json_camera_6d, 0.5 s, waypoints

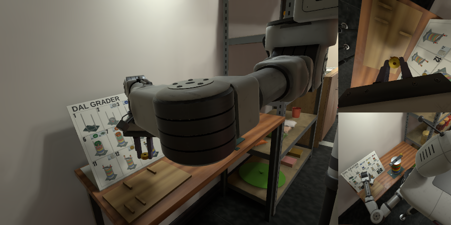R -79 138 624, 8 95 29, -97 1 23, 27. Base. Camera 407, -9 -95 -30
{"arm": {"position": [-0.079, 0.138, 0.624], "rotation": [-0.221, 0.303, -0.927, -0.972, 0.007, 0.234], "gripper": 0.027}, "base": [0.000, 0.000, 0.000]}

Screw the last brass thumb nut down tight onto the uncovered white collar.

{"arm": {"position": [-0.031, 0.072, 0.639], "rotation": [0.354, 0.250, -0.901, -0.932, 0.176, -0.317], "gripper": 0.000}, "base": [0.000, 0.000, 0.000]}
